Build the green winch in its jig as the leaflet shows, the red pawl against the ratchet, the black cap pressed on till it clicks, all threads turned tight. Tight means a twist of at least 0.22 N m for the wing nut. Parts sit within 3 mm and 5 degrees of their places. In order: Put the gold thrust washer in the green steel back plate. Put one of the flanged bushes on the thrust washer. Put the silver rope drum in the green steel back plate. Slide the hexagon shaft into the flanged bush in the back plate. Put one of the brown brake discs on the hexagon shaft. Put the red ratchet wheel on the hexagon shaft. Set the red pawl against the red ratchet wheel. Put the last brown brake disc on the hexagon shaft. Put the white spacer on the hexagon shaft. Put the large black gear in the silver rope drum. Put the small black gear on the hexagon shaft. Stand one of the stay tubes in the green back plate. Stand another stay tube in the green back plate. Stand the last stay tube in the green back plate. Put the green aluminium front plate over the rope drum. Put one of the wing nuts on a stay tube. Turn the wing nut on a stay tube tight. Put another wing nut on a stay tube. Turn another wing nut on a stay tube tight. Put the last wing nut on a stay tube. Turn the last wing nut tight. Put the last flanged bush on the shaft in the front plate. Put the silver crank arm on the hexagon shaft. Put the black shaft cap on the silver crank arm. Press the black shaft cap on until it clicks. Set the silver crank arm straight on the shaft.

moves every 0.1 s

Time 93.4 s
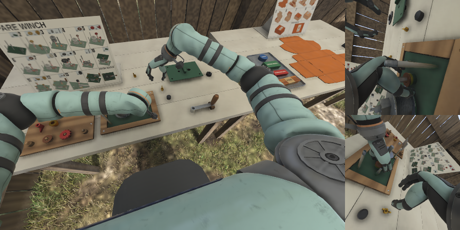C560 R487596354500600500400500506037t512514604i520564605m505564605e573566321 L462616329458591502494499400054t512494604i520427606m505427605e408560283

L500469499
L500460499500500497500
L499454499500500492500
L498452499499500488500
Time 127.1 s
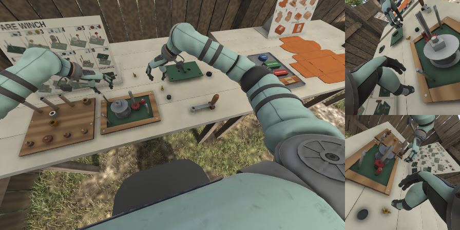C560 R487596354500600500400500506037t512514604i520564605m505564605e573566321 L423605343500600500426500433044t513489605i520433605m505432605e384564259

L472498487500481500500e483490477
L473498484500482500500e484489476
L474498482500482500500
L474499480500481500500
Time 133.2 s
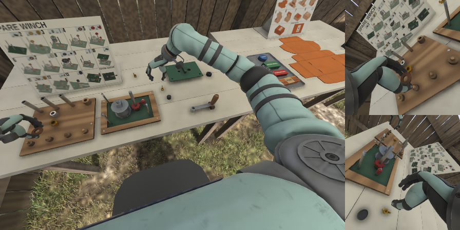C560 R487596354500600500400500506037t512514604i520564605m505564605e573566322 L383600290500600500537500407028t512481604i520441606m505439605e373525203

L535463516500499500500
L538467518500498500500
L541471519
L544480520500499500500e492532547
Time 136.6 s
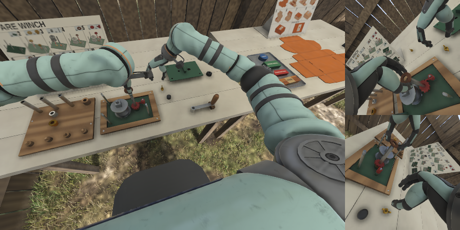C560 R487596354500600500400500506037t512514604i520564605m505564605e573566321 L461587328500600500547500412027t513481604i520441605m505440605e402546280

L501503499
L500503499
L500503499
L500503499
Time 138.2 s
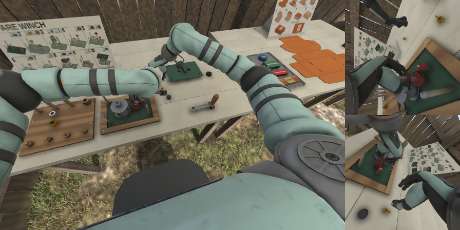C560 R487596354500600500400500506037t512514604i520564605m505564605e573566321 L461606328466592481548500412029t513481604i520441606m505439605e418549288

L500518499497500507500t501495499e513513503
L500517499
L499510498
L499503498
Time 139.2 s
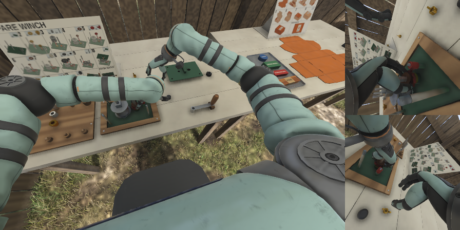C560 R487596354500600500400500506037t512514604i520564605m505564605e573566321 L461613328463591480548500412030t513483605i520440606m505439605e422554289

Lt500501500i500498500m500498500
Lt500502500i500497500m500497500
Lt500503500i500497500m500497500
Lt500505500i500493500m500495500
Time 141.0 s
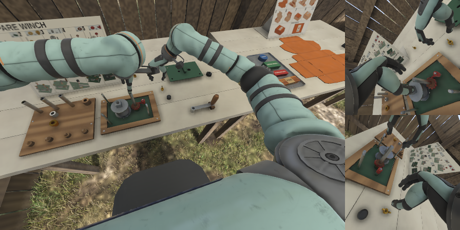C560 R487596354500600500400500506037t512514604i520564605m505564605e573566322 L461583328485599492547500412043t513488605i520433606m506432606e408538284

L485499497500508500500
L477500496500512499500
L470499494500515499500
L466499494500517499500
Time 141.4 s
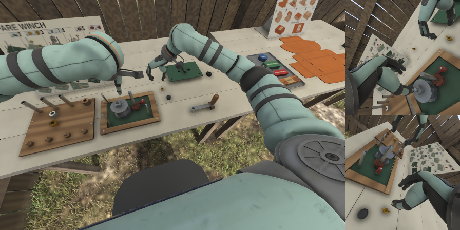C560 R487596354500600500400500506037t512514604i520564605m505564605e573566321 L451583327485599495531500405043t513488605i520433606m506432606e396545276

L465499494501517498500e466531466
L465499494501517498500
L466499494500518499500
L466499495500518499500
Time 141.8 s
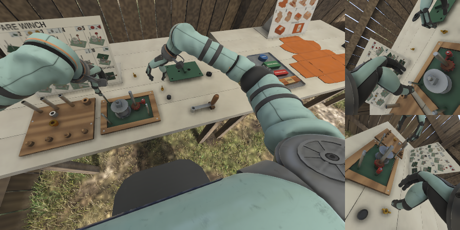C560 R487596354500600500400500506037t512514604i520564605m505564605e573566321 L436583325488599499504500400043t513488605i520432606m506432606e383556260

L466499495500518499500
L466498495500518499500
L466498495500518498500e487509469
L466499494499518498500
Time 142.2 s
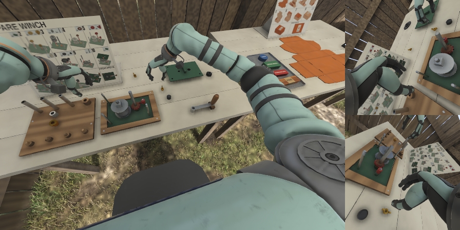C560 R487596354500600500400500506037t512514604i520564605m505564605e573566322 L421582323491600503477500403043t513488605i520432606m506432606e375560244

L467499494499518499500
L467499495500518499500
L467499495499518499500
L466499495499518499500
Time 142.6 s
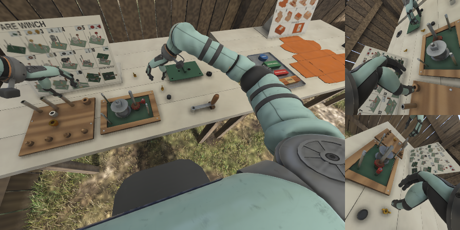C560 R487596354500600500400500506037t512514604i520564605m505564605e573566322 L406582321494600503452500412043t513488605i520432606m506432606e372560235

L467499495499518499500
L467499495499518499500
L467499495499518500500
L467504495499517500500
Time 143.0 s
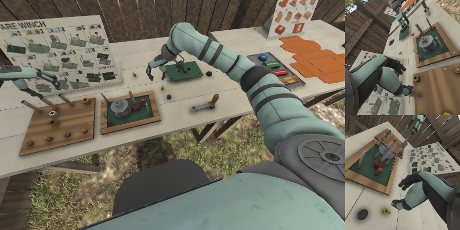C560 R487596354500600500400500506037t512514604i520564605m505564605e574566322 L391583319498600503430501429043t513488605i520433606m506432606e372561234

L467511496498517500500
L468522496498518500500
L468533495498518500500
L472540496498515500500
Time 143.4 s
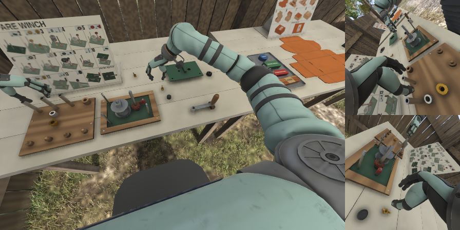C560 R487596354500600500400500506037t512514604i520564605m505564605e574566322 L376592317500600501413501450043t513488605i520432606m506432606e374563239

L477542497499512501500
L485538497499509501500
L493531497499505501500
L498521498499502502500
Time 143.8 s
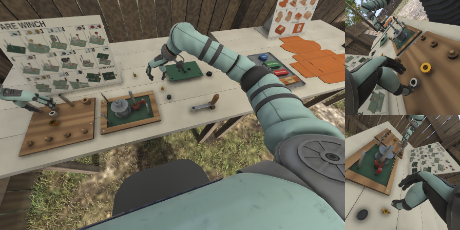C560 R487596354500600500400500506037t512514604i520564605m505564605e574566321 L368609316501600500407501463043t513488605i520432606m506432606e378569245

L500511499500501502500
L501504499
hold
hold
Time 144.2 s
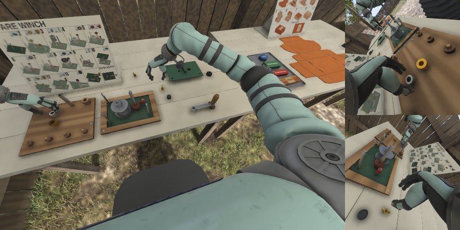C560 R487596354500600500400500506037t512514604i520564605m505564605e574566322 L368613316500600500407500463043t513488605i520432606m506432606e378570246

hold
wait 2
L502498499
L503498499
hold
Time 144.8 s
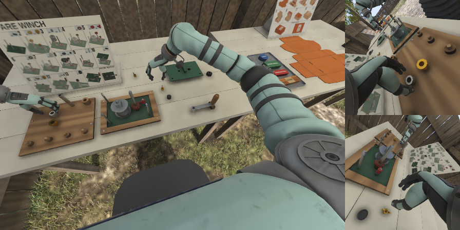C560 R487596354500600500400500506037t512514604i520564605m505564605e574566322 L368613316500600500407500463043t513488605i520432606m506432606e378571246

hold
hold
L501504500t500499500i500502500m500502500
L501510500t501486498i499507499m500507498
L501510499t500497500i500503500m500503500
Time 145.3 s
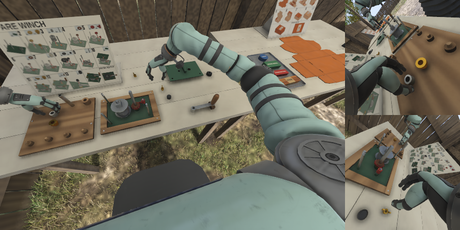C560 R487596354500600500400500506037t512514604i520564605m505564605e574566322 L368616317500600500407500463038t513485604i520435606m506435605e379572247

L501506498500500500500t500491499i500506499m500505499
L501502499t500503501i500501500m500500501
hold
L502498499i500498500
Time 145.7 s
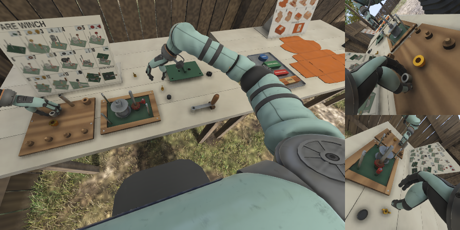C560 R487596354500600500400500506037t512514604i520564605m505564605e574566322 L368618317500600500407500463031t513482605i520439605m506437605e380573247

Lt500502500i500499500
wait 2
Lt500494500i500505500m500506500
hold
Li500505500m500506500
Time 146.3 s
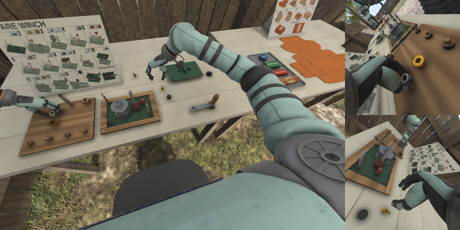C560 R487596354500600500400500506037t512514604i520564605m505564605e574566322 L368618316500600500407500463026t513480605i520441605m506441606e380573247

Lt500495500i500505500m500506500
Lt500496500i500505500m500506500
Lt500498500i500505500m500506500
Lt500498499i500501500m500502499
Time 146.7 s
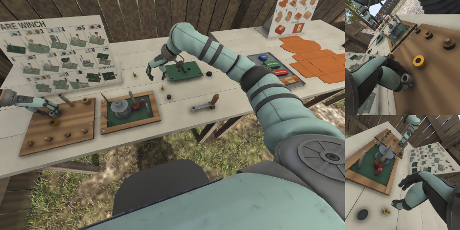C560 R487596354500600500400500506037t512514604i520564605m505564605e574566322 L368618316500600500407500463019t513478605i520446606m506446606e380573247

Lt500493498i500502499m500502498
Lt501488497i499503499m500504498
Lt501488497i499504499m499505498
Lt501488497i499505499m499506498
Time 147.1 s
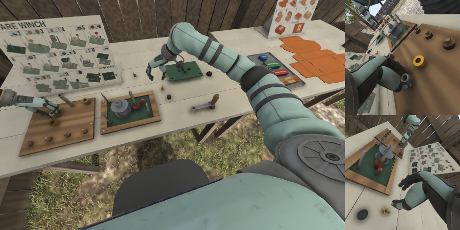C560 R487596354500600500400500506037t512514604i520564605m505564605e574566321 L368618316500600500407500463018t513476604i520445606m506446606e380573247

Li499506498
hold
hold
L501494499
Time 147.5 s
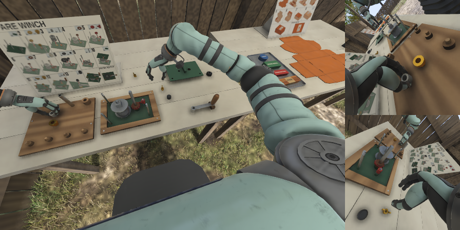C560 R487596354500600500400500506037t512514604i520564605m505564605e574566322 L368618316500600500407500463017t513476604i520446605m505446606e380573247

L502488499t500493498i500504499m500504498
L505477499500499500500
L510466500500497500500t500492498
L520460501500493500500
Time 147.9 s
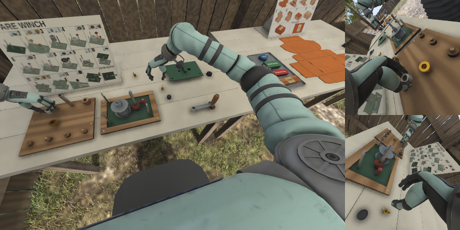C560 R487596354500600500400500506037t512514604i520564605m505564605e574566321 L370609317500600500408500461018t513477604i520446605m505447605e378569244

L530458502500490500500
L537460503500488499500t500490498m500505499
L541463504500486499500t500489497i499505498e496494492
L542465505500485499500m500506498
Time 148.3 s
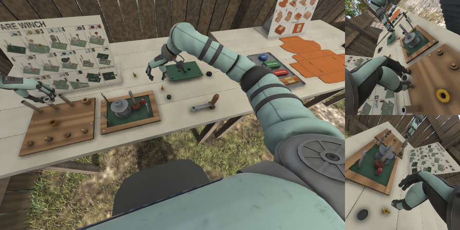C560 R487596354500600500400500506037t512514604i520564605m505564605e574566322 L385592319499600499416499446017t513476604i520446605m505446606e374565238

L543466505501485499500i499505499
L547472505501484499500t501489497
L550480505500483499500
L551488505500482499500
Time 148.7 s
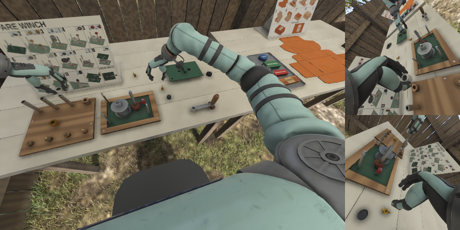C560 R487596354500600500400500506037t512514604i520564605m505564605e573566322 L405581321499600499432499427017t513476604i520446605m505446606e373561239

L552495506501482499500
L553498506501482499500e508500521
L553498506500482500500e512500528
L553498506500482500500e515499533
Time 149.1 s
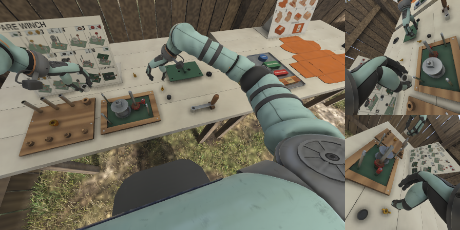C560 R487596354500600500400500506037t512514604i520564605m505564605e573566322 L427581324499600499454499411017t513476604i520446605m505446606e376559247

L553498506501482499500e519496537
L552498505501482499500e523495539
L550497505500483499500
L544498504500485499500
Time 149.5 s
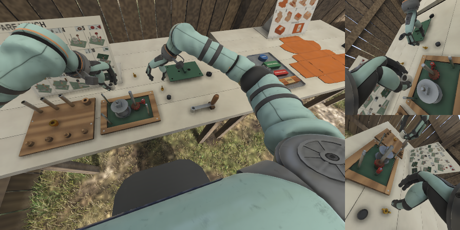C560 R487596354500600500400500506037t512514604i520564605m505564605e573566321 L450580327500600499480499402017t513476604i520446605m505446606e385556264

L536498503501487500500
L523498501501491500500
L513499500500495499500
L505504499
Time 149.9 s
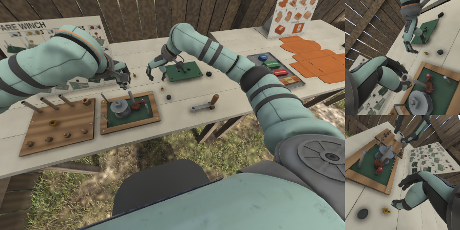C560 R487596354500600500400500506037t512514604i520564605m505564605e573566321 L461580328499600500494500400017t513476604i520446605m505446606e393553273

L501509498
L500509499
L500506499
L500503499
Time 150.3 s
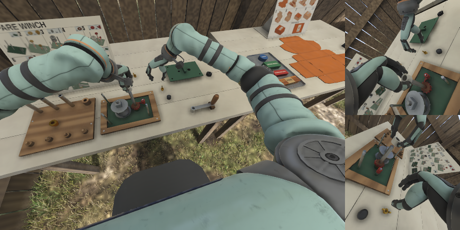C560 R487596354500600500400500506037t512514604i520564605m505564605e573566321 L461584328500600500494500400017t513476604i520446605m505446606e394555273

hold
hold
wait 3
L499499498
hold
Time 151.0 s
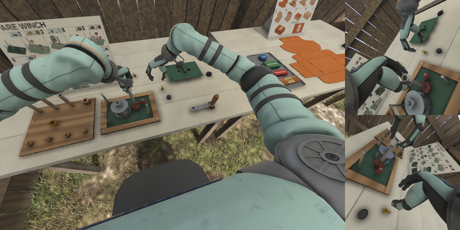C560 R487596354500600500400500506037t512514604i520564605m505564605e573566321 L461585328500600500494500400017t513476604i520446605m505446606e393556273

L499498499i499506498
hold
hold
L501501499
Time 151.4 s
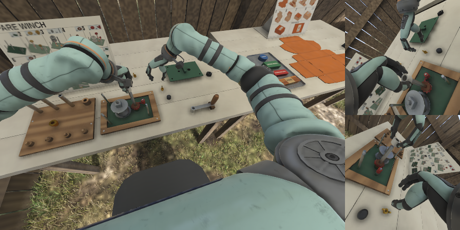C560 R487596354500600500400500506037t512514604i520564605m505564605e573566321 L461585328500600500494500400017t513476604i520446605m505446606e393556272

L501503499
L500503499
L500503499
L500503499
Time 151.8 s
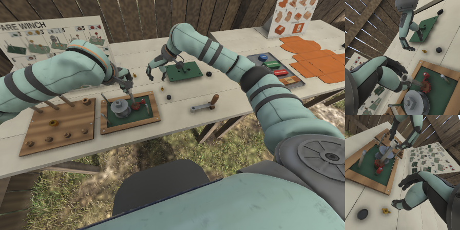C560 R487596354500600500400500506037t512514604i520564605m505564605e573566321 L461587328500600500494500400017t513476604i520446605m505446606e393557272

L500503498
L500502498
L500501499
hold
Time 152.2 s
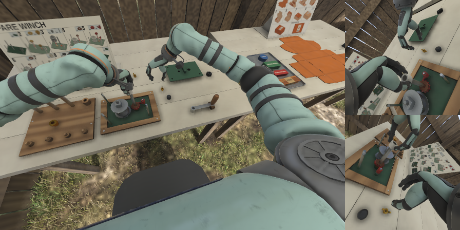C560 R487596354500600500400500506037t512514604i520564605m505564605e573566321 L461588328500600500494500400017t513476604i520446605m505446606e393558272

hold
hold
L501511499500500502500t501491498i499505499m501505498
L502523499501500505500t501493498i499504499m501504498
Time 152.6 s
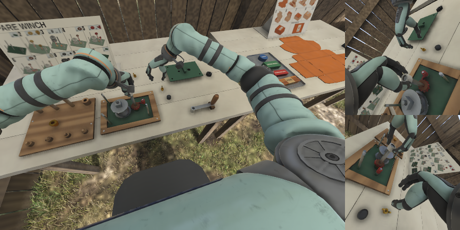C560 R487596354500600500400500506037t512514604i520564605m505564605e573566322 L461592328498600500494500400017t513477604i520446605m506446606e394560272

L502523498501500510500t501494499
L502518498501500514500i499503499m500503499
L503515499501500516500t500494499
L503514499501500516500t500494499e519504513
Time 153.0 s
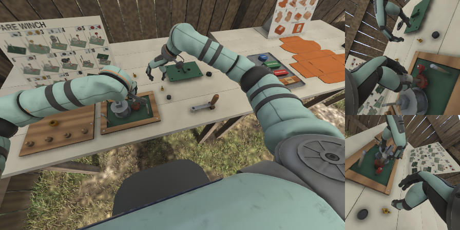C560 R487596354500600500400500506037t512514604i520564605m505564605e573566321 L461601328477597501494500400018t513477605i520446605m506446606e399562276

L503514499501500516500i500502500
L502515499501500515500t500495499
L502516498501500511500m499503499
L501516498501500506500
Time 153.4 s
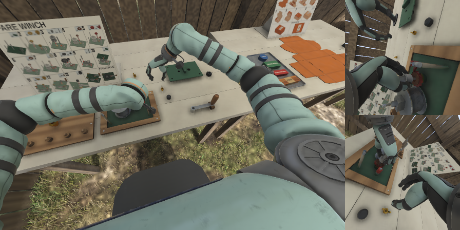C560 R487596354500600500400500506037t512514604i520564605m505564605e573566321 L461608328459591502494500400019t513477605i520446606m506446606e406564280

L500510498
hold
hold
L500499499
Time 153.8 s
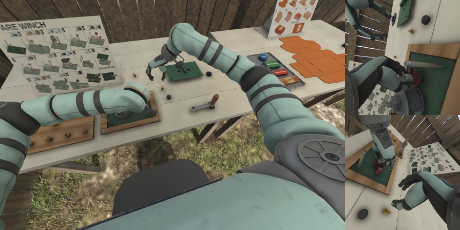C560 R487596354500600500400500506037t512514604i520564605m505564605e573566321 L461610328458591503494500400019t513477605i520446606m505446606e407566280

R500498499 Lt500496499m500502499
R500496499 Lt500499500i500501500m500501500
R500492499 Lt500501500i500499500m500499500
R500487499 Lt500501500i500498500m500498500
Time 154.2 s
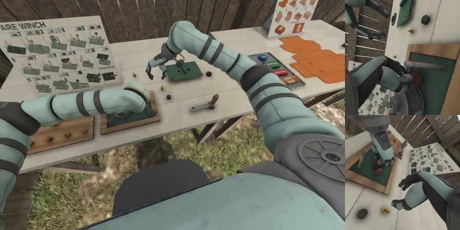C560 R487594354500600500400500506037t512514604i520564605m505564605e573565322 L461610328458591503494500400021t513479605i520445606m505445606e407566280

R500484498 L499495499t500502500i500498500m500498500
R500487498 L499481499500500498500t500502500i500497500m500497500
R500492499 L500465498500500495500t500505500i500494500m500494500
R500496499 L499453498499500490500i500494500m500493500
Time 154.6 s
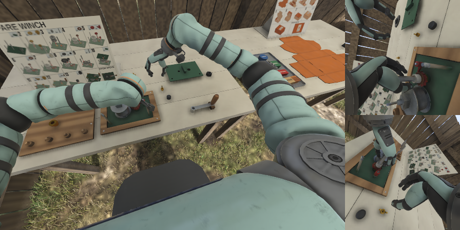C560 R487590354500600500400500506037t512514604i520564605m505564605e573562322 L462600328463593503494500400029t513482605i520440606m505440606e406561281

L498449499499500485500
L497454499499500485500
L498465498499500488500
L499480499m500500499
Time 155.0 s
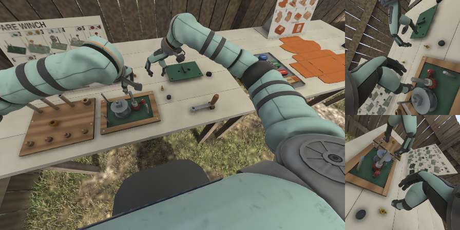C560 R487590354500600500400500506037t512514604i520564605m505564605e573562322 L461583328482598501494500400034t513484605i520437606m505437606e399552278

hold
L500498499
hold
hold
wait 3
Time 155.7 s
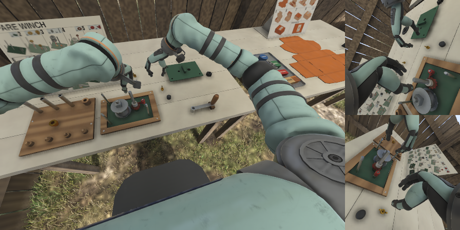C560 R487590354500600500400500506037t512514604i520564605m505564605e573562322 L461582328482598501494500400034t513484605i520437606m505437605e399551278

L501499499500500499500
R499498499
hold
hold
hold
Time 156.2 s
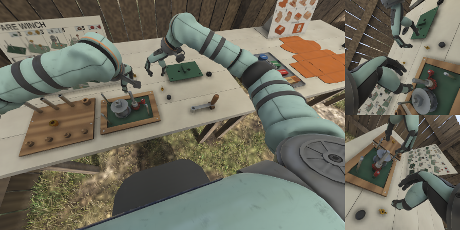C560 R487590354500600500400500506037t512514604i520564605m505564605e573562322 L461583328483599501494500400034t513484605i520437606m505437605e399552277

B500499503
B500496510
L500498499 B501492522
B502488533
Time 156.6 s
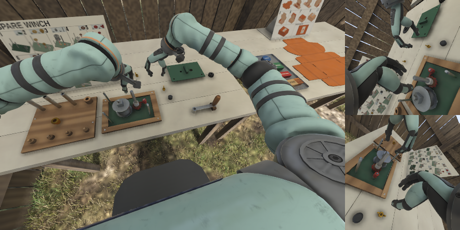C560 R487590354500600500400500506037t512514604i520564605m505564605e573562323 L461582328483599501494500400034t513484605i520437606m505437605e399552278

B503484544
B504480553
R501499499 B504477561
B505475567
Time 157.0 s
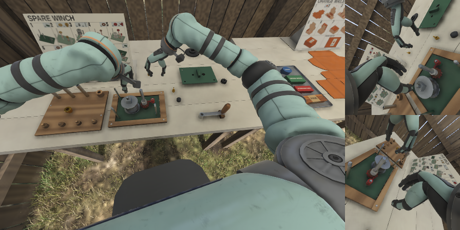C560 R487590354500600500400500506037t512514604i520564605m505564605e573562322 L461582328483599501494500400034t513484605i520437606m505437605e399552277

B505473573
B505472576
B506472576
B506472576
